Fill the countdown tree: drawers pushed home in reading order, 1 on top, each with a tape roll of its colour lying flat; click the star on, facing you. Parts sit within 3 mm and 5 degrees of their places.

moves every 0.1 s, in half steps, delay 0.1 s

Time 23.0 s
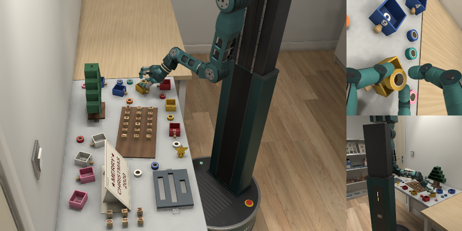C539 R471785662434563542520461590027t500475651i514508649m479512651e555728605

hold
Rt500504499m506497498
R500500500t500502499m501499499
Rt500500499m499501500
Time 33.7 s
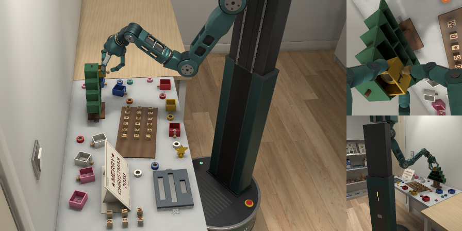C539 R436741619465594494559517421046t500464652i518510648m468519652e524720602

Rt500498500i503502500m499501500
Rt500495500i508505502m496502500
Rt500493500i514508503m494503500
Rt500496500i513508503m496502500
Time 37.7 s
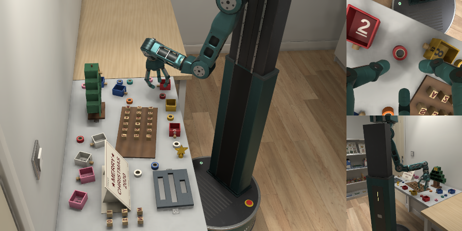C539 R494781648520597489497490401050t500467653i529517653m471517652e541726608

R520530501
R509528497
R502516498
R500506500
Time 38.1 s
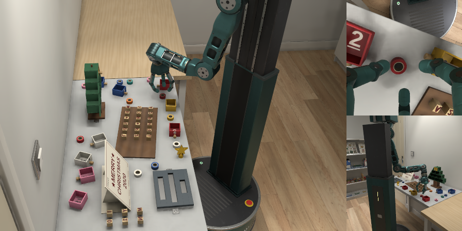C539 R498787649518598489495490401050t500467653i529517653m471517652e545727607

hold
hold
R503516496
R507532495
R509538495
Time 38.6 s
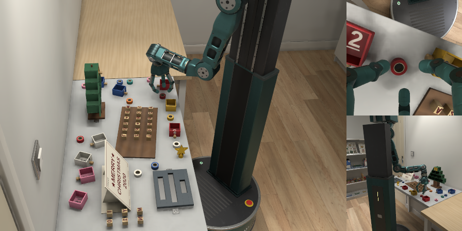C539 R498788649517598489495490401050t500467653i529517653m471517652e545727606

R507536497t500504500i497498500m502499500
R505528497t500505500i496498500m504498500
R505520497t500501500i499499500m501499500
R502512498t500504498i495497498m505497498
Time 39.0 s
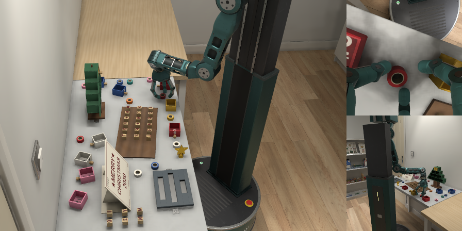C539 R500796648518598489495490401045t500470653i527515653m473516652e546727606

Rt500501500i498499500m502499500
hold
Rt500501501i499500501m500500501
Rt500504500i496498500m504498500
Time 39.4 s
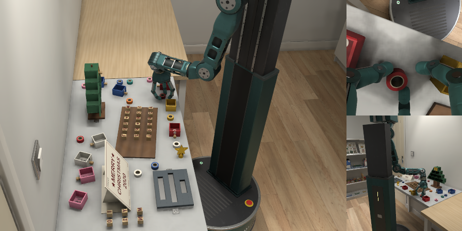C539 R500797648517598489495490401040t500473652i524514652m475514652e546727606

Rt500505500i496497500
Rt500501500i498499500m501500500
R500500498t500503498i497498498m504498498
Rt500507497i493496496m509495496
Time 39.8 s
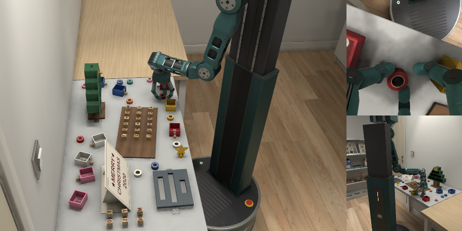C539 R500797648517598489495490401035t500475653i521512652m476514653e546727606

R500500500
Rt500505499i497498499m507496498
Rt500503499i502501501m504498499
Rt500502499i503502502
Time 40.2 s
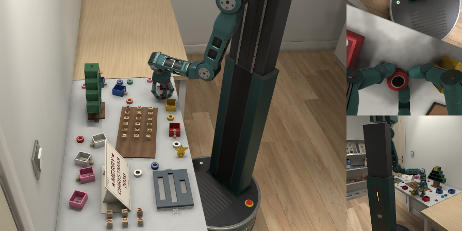C539 R500797647517598489495490401029t500476652i515508649m477513652e546727606

hold
R500496500t500503499
R498482502
R495464503
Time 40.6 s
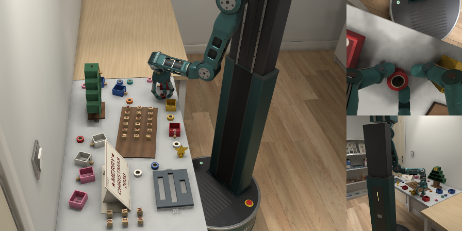C539 R500797648517598489495490401031t500475652i517510651m477513652e546727606

R480448511501510492500
R465438525502526488500
R459428550501548494500
R469426574504566501500
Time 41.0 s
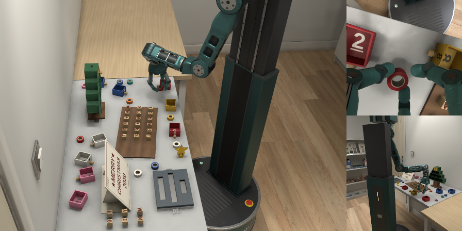C539 R495785651520597488481491402031t500475652i517510651m477513652e540726609

R500438585506568499500
R529456582507562495500
R541480559502546502500
R539504533496526512500
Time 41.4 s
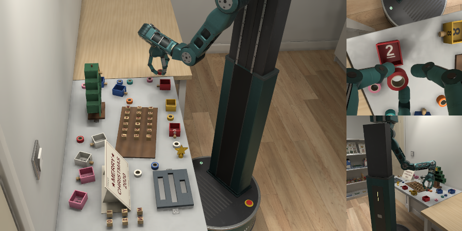C539 R496773668514598483438495422031t500475652i517510651m477513652e529719622

R527522511496512510500
R511526498
R501518496
hold
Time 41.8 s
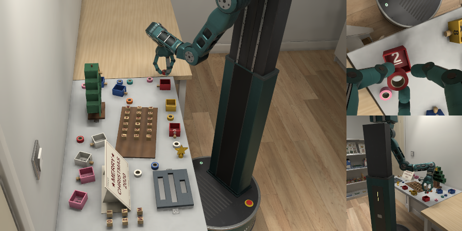C539 R500777670506598480432490427031t500475652i517510651m477513652e533720624

hold
hold
R503516496
R504532490
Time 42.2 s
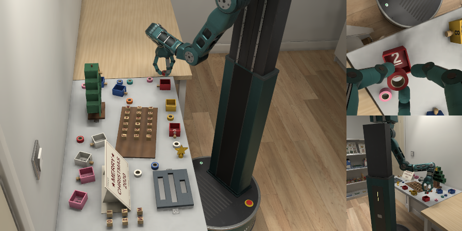C539 R500778671507598481432490427031t500475652i517510651m477513652e533720624

R504538488
R503534492
R503528494
R501520496
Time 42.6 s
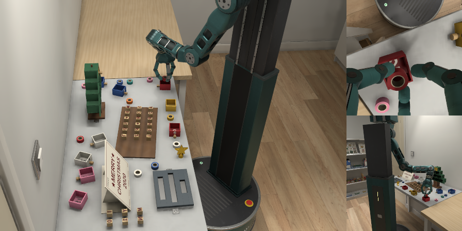C539 R501786669507598480432490427031t500475652i517510651m477513652e534721623

R500510498
Rt500502499m503498499
Rt500501500m501499500
R500500500t500499500m499500500
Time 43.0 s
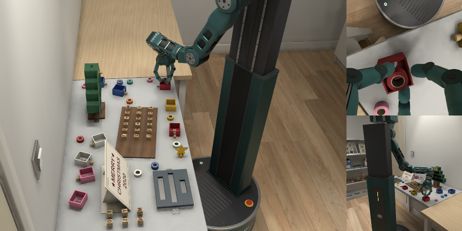C539 R501788668507598481432490427032t500475652i517510651m477513652e534721623

Rt500499500i501501500m499501500
Rt500498500i502501500m498501500
Rt500497500i503502500m498501500
Rt500495500i507504501m495503500
Rt500495500i508505501m496502500
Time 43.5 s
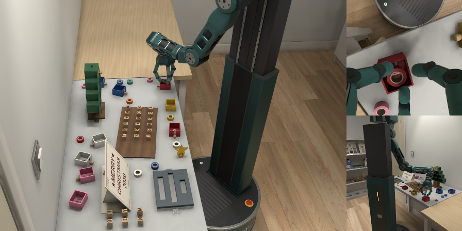C539 R501788668507598481432490427037t500472653i519511651m475515653e534721623

Ri507504501m498501500
Rt500498500
hold
Ri502501500
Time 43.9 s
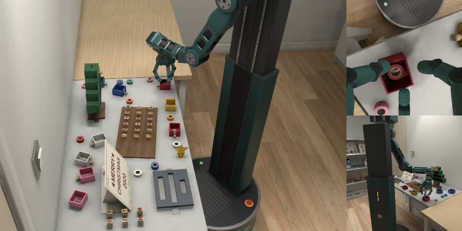C539 R501788668507598481432490427049t500467653i528516652m471517653e534721623

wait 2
R500484500496504501500t500495500i505503500m495503500
R500468502494510501500t500490500i508505500m492505500
R497468506490518498500t500492500
R497480506485526495500
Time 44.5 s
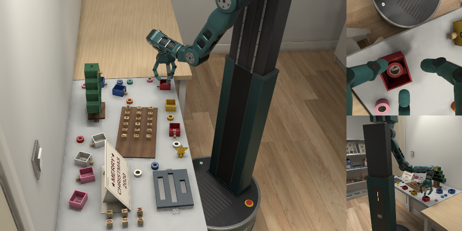C539 R501786668506598479431489429056t500464653i531518652m469518653e534720623

R498500502484528497500
R496516497486526498500
R498530489490516498500
R500534488496506499500t500502500i498499500m502499500
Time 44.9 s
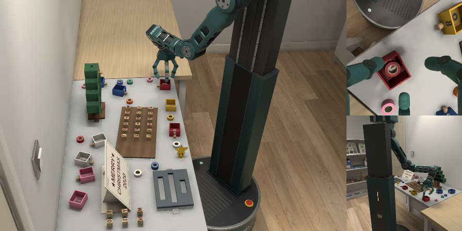C539 R500784668502594467418483446069t500458653i537521652m463521653e530716630

R500534486t500504499i496498499m505497499
R500528488t500502500i499499500m502499500
R501516494
R500508498i500500501
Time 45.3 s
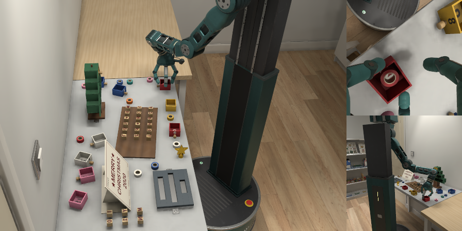C539 R500790666502594466416483449064t500459652i535520652m465520652e529716631

hold
Ri498499500
Ri496497500
Rt500503499i497498499m504498499
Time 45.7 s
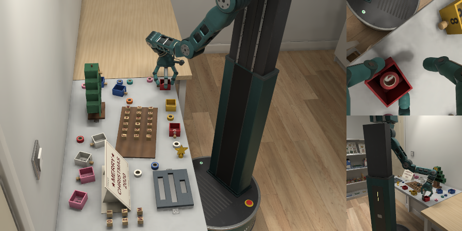C539 R500792665502594466416483448064t500459653i534520652m465520653e529716631

Rt500508498i493496498m509495498
Rt500512497i489493496m514492496
Rt500512497i489494496m515491495
Rt500512497i492495497m516491495
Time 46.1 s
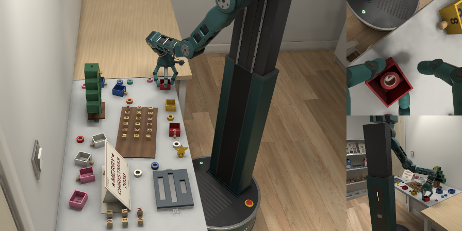C539 R500792665502594466416483448054t500461652i524514650m466519652e529716631

Ri496498499
Rt500512497
hold
hold
R500486500
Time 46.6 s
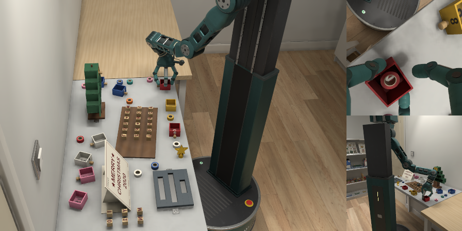C539 R500792665502594466416483448049t500461652i519511648m467519652e529716631

R498472500
R482464497502490500500
R464462494504476503500
R449466491501460504500
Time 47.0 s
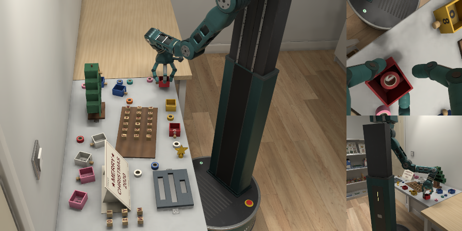C539 R498786665503594467419483444049t500461652i519511648m467519652e529716630

R443476490499450506500
R453484492499446504500
R467490492500444502500
R479496494500442502500
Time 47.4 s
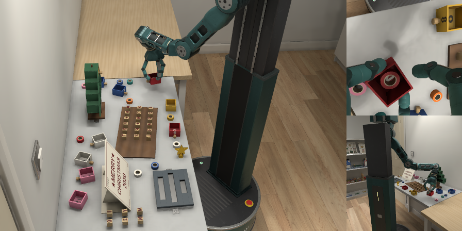C539 R488781663512594469445481418049t500462652i519511648m467519652e523715627

R488498496500442502500
R500502500500444502500
R508504501500444500500
R519508505500442500500
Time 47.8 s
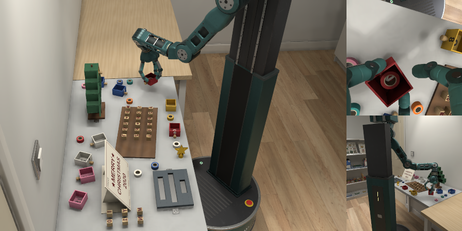C539 R486781663522594476480480404049t500462652i519511648m467519652e524716623

R531510509500444500500
R543510511500448500500
R548510514500454500500
R544508513500464500500
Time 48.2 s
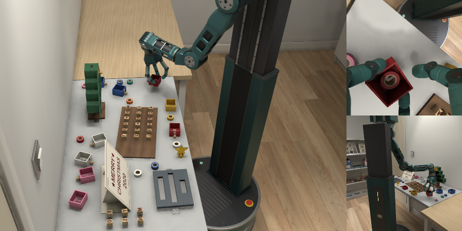C539 R493783666531594488524480405049t500462652i519511648m467519652e532721618

R538508512500474500500
R531508509502480502500
R523506508502486502500
R514502502500492500500
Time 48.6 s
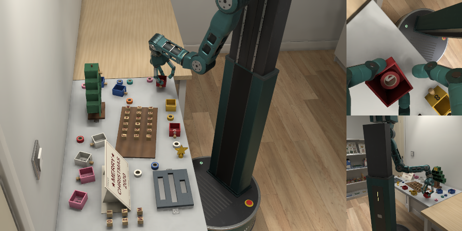C539 R501785668532595494542481411049t500462652i519511648m467519652e541725614

R506500501
hold
hold
R500514500502500500500
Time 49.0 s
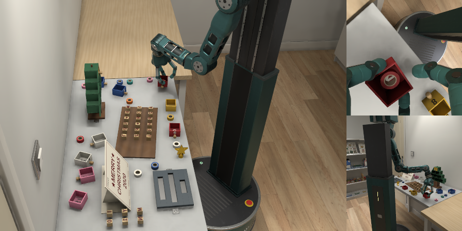C539 R502785669532594495544480412049t500462652i519511648m467519652e542725614

R502528500
R502530498502498500500
R500524500
R500516500
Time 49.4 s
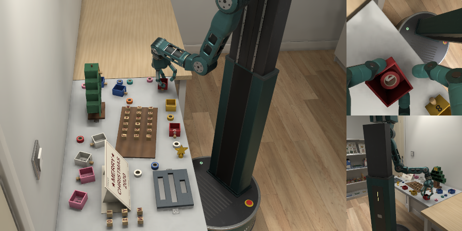C539 R503790669532595496545481413049t500462652i519511648m467519652e542725613

R500510500
hold
R500502500t500509498m511493497
Rt500503499m504498499
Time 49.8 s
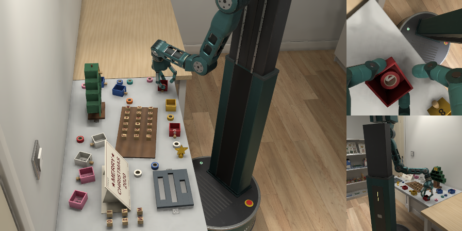C539 R503792669532595497545482413049t500462652i519511648m467519652e542725613

Rt500499500m499500500
Rt500499500i501501500
Rt500498500i502501500m499501500
Rt500498500i503502500m499501500
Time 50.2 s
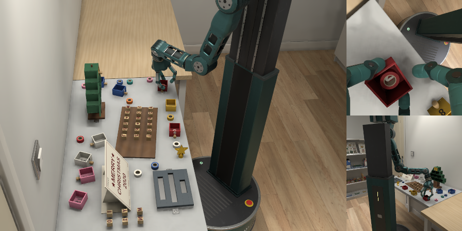C539 R503792669532595497545482413052t500460652i519511648m465520652e542725613

Rt500494500i508505502m496502500
Rt500494500i515509503m495503500
Rt500496500i515508503m496502500
Rt500500501i511506502m499501500
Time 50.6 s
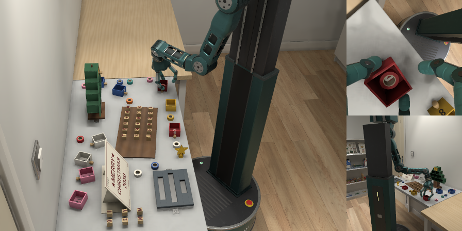C539 R503792669532595497545482413068t500454652i531518650m461523652e542725613

Rt500501500
Ri503502501
hold
hold
R494484501
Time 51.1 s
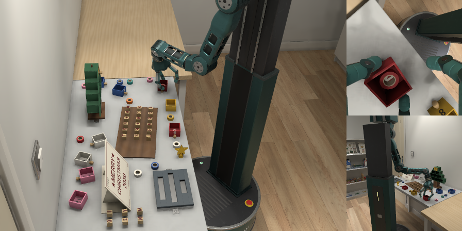C539 R503792669532595497545482413074t500454652i539522652m460523652e542725613

R488468500500502498500t500502500i498499500m502499500
R476454496506508491500i496498500m503498500
R467448489511518482500t500506500i492495499m508495499
R462452484517540485500t500501500i499499500m501499500
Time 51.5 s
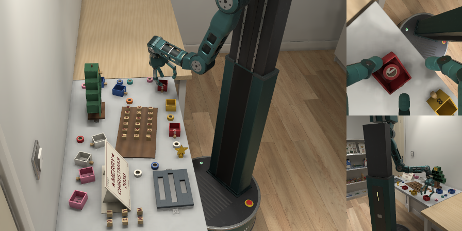C539 R499784668536593498540482410070t500456652i536521652m462522652e540725614

R465464480519558493500i502501500
R475482482521568508500
R484496485521570520500
R490508486520570526500
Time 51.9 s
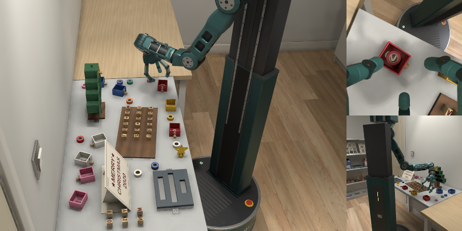C539 R493778664535594495498496400069t500457652i536521652m463521652e530721616

R492514487520566528500
R494520489516560527500
R495522491512552526500
R497520493509540520500
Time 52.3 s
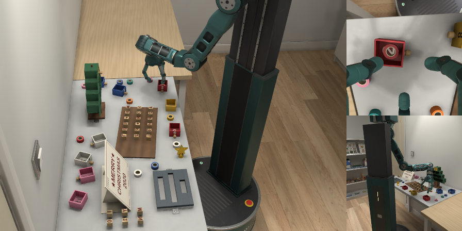C539 R491781662516599496457503410069t500457652i537521652m463521652e531722615

R499516496506530515500
R499514496504522513500
R501512496503518509500
R500508498501510504500
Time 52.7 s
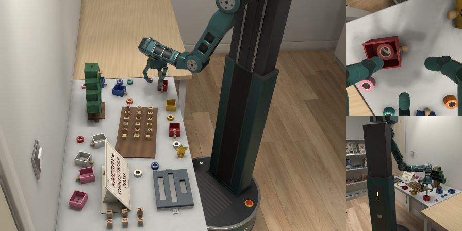C539 R490785661501600499435500424069t500457652i537521652m463521652e534723614

hold
hold
hold
R500516500
R500532498
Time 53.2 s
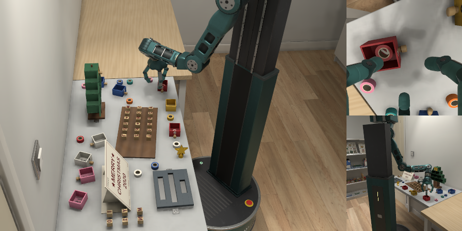C539 R490786661500600500433500426069t500457652i537521652m463521652e534723614

R498536498
R498534500
R500528500
R500520500
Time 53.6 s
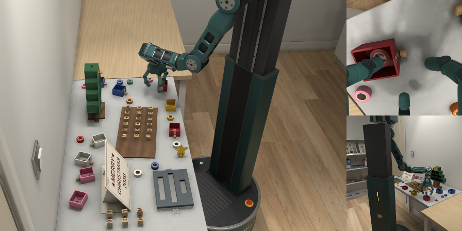C539 R490793660500600500433500426069t500457652i537521652m463521652e533723615

R499510504
R499502506
R499498504
R498496500
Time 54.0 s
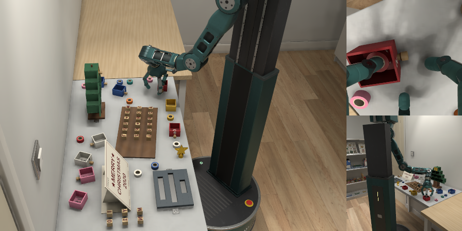C539 R489796661500600500433500426069t500457652i537521652m463521652e532722615

R500492498
R502486498
R502474498
R500466500
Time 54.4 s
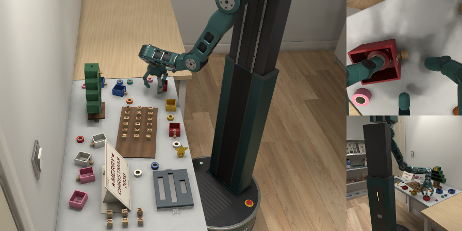C539 R489794661500600500433500426069t500457652i537521652m463521652e533722615

R500476500
R500492500500500500500
hold
hold
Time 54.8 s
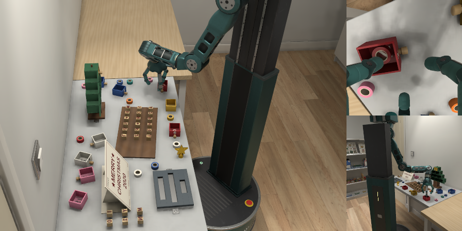C539 R489789661500600500433500426069t500457652i537521652m463521652e534723614

R503484496506506499500
R508472491514512498500
R515474482524522502500
R522486475532532503500
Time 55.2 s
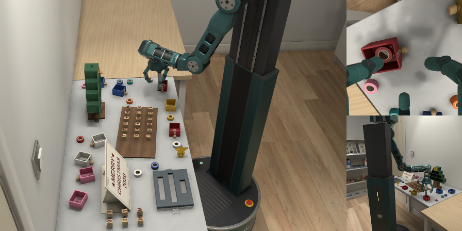C539 R490786660500600507428505431069t500457652i537521652m463521652e535723613

R528504478536538506500
R527522486535534508500
R517536497521522506500
R507542507508510501500t500502500i498499500m502499500
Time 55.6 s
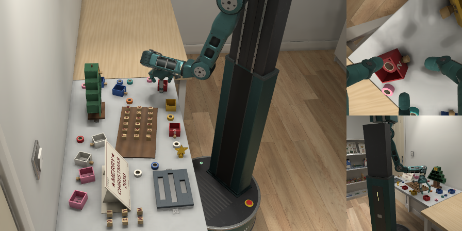C539 R496787657501595532413516453069t500457652i537521652m463521652e541726607

R500536512t500504500i496498500m504498500
R500528510t500507500i494497500m506496500
R501514504t500507500i495497500
R500504502t500503499i496497499m505497499
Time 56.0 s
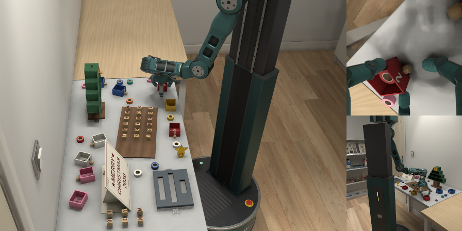C539 R496795659501594533412517456059t500462652i532519652m467519652e539725607

R500500500t500506498i491495497m509495497
Rt500510497i488493496m514492495
Rm513493496
Rt500512497i493496498m513492496
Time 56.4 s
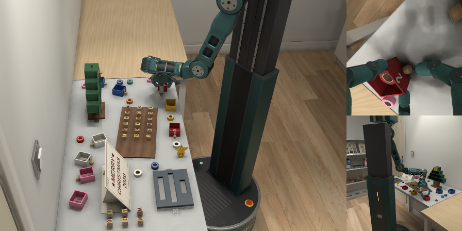C539 R496795659501594533412517456048t500464652i522513649m470517651e539725608

hold
Ri498499500
hold
hold
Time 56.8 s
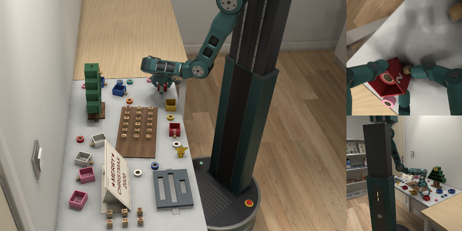C539 R496795659501594533412517456044t500465652i517510648m470517651e539725608

R500482500
R498464498500498500500
R486452488500486500500
R470446475500470500500
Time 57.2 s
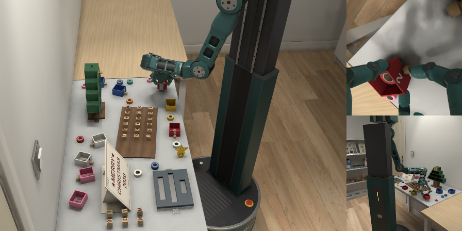C539 R496790659501594533413517454043t500465652i517510648m470517651e540726607

R454442460500456500500
R443444450500446500500
R440450447502440500500
R440454447500438500500
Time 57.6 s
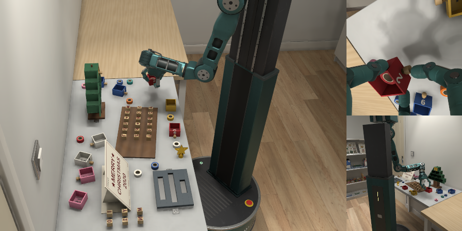C539 R485778650489594531433517427043t500465652i517510648m470517651e543727603

R442456446500438500500
R444458446500438500500
R448460447500438500500
R450460447500438502500
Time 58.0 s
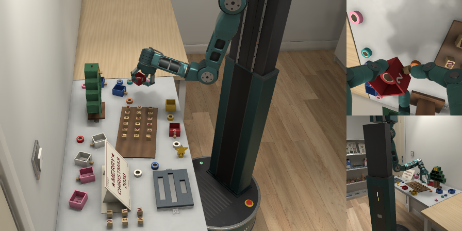C539 R472768638477594524473517405043t500465652i517510648m470517651e545727600

R452462447500438502500
R454464450500438500500
R454466450498440500500
R456468450498440502500
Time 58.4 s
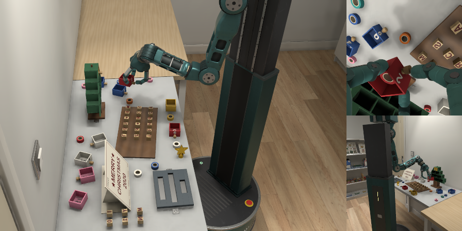C539 R462760626469595511519517403043t500465652i517510648m470517651e546728599

R457470454499442504500
R458472459501448506500
R465478468498462512500
R469484477498476514500
